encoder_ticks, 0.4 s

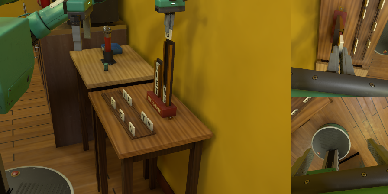R joints 151 41 -115 103 -44 99 -125, 456 -209 447, 0 0 -100, 0 -100 0, 110. L joints 121 16 -107 52 -63 102 -32, 720 156 387, 0 1 -100, -91 -41 0, 5. Torso joints 498. Base. Camera 671 -1078 725, -3 88 -47, 100 4 2
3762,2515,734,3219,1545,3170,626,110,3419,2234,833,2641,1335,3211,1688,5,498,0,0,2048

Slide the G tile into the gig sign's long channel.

3762,2515,734,3218,1545,3170,626,110,3412,2244,832,2664,1331,3197,1697,0,498,0,0,2048
